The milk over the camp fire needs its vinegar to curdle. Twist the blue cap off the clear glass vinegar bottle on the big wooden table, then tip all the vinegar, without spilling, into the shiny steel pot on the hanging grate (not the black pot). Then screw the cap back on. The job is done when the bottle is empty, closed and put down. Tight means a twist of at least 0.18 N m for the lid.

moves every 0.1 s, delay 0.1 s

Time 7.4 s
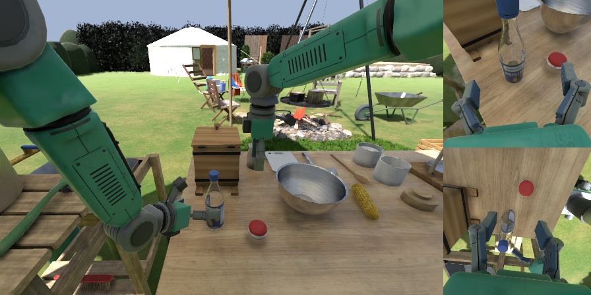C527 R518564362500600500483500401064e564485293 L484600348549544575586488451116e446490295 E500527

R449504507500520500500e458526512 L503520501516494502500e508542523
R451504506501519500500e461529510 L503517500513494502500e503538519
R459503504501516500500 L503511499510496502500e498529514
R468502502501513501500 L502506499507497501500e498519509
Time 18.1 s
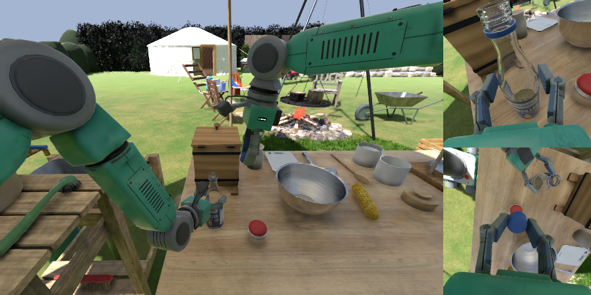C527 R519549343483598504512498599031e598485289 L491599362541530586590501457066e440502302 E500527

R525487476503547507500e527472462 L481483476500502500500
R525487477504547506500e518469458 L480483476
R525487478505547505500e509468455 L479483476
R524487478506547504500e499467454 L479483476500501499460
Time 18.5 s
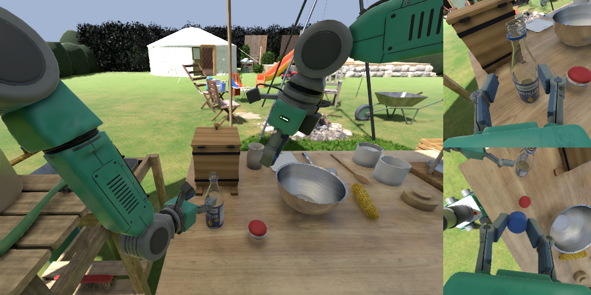C527 R530545334481596522574499568031e607472270 L483592353543530585589501455057e433494299 E500527

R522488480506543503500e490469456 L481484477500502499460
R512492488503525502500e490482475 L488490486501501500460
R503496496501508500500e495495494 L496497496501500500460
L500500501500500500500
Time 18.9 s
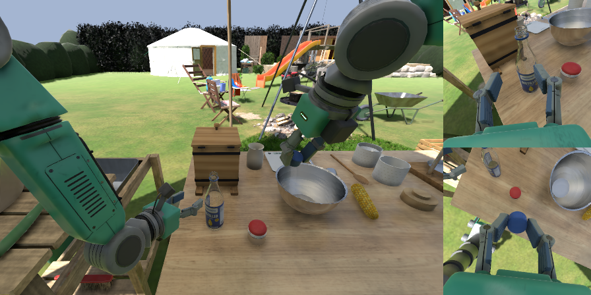C527 R538541328491593536597500526031e605463258 L477587346545529585588501453049e429490298 E500527

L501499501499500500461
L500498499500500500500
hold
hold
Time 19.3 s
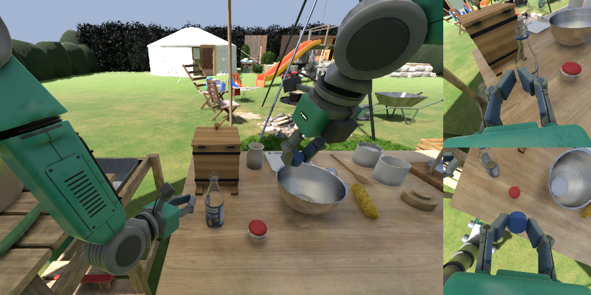C527 R538541328491593536597499525031e605463257 L477587346545529585588500453000e429490297 E500527

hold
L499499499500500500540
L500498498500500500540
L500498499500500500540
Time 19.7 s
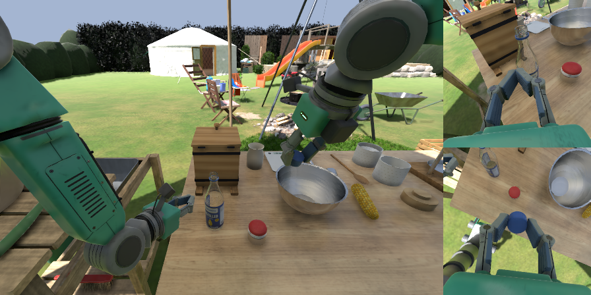C527 R538541328491593536597499525031e605463257 L477587346545530585588500453000e429490297 E500527

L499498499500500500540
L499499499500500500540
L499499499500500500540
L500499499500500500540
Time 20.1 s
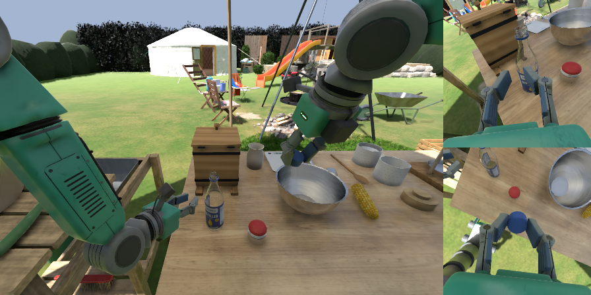C527 R538541328491593536597499525031e605463257 L477587346545530584588500453048e429489297 E500527

L500498499500500500540
L499498499500500500540
L499499499500500500527
L499499499
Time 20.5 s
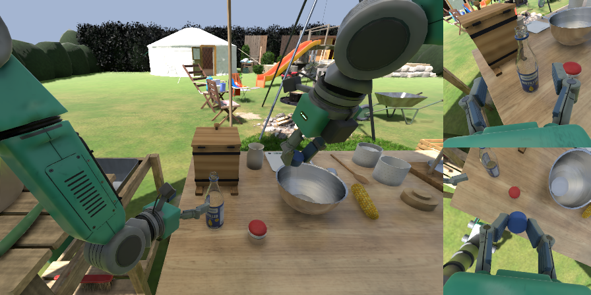C527 R538541328491593536597499525031e605463257 L477587346544530584588500453115e429489297 E500527

hold
hold
L500500498
L501504498
L503510497501499500500
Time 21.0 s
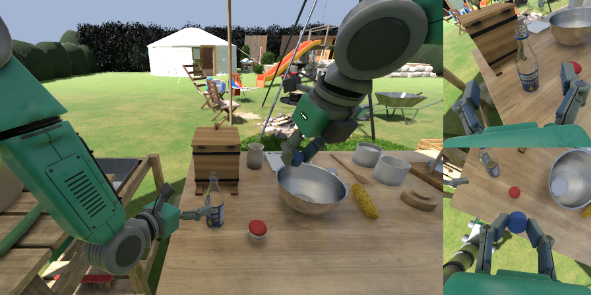C527 R538541328491593536597499525031e605463257 L478588345544530584588500453116e430490297 E500527

L506517497
L509525496500498500500
L510529497
L511529501500498499500
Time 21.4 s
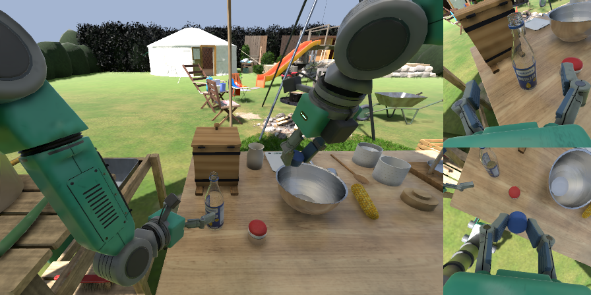C527 R538541328491593536597499525031e605463257 L481598345542530586590501455116e435501303 E500527

L512525508
L512520516500499500500
L512515521
L512511524
